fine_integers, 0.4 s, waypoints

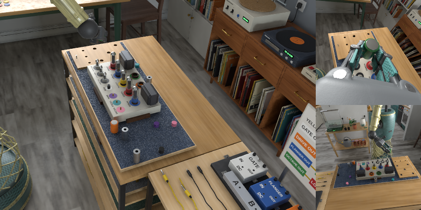R 665 -405 261, 66 45 -61, 57 -82 1, 33. Base. Camera -237 -1509 1096, 59 46 -67, 67 -74 8
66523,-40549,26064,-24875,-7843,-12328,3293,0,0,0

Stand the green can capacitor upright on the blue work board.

70840,-27407,23179,-24684,-8016,-12334,1950,1,0,-3
